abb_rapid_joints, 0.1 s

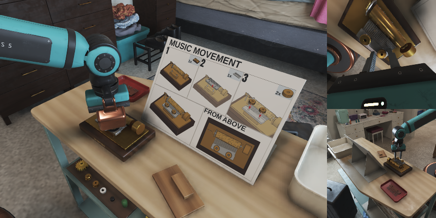R joints 15 5 107 0 68 99, 664 -162 840, 0 0 -100, 91 -40 0, 34. Camera 443 -643 1304, 52 59 -62, 75 -66 1
MoveAbsJ [15.1,4.9,107.0,0.1,68.0,98.7], vmax, fine, tool0;
g_MoveTo 33.7;

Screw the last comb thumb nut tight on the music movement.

MoveAbsJ [15.1,4.9,107.0,0.1,68.1,60.7], vmax, fine, tool0;
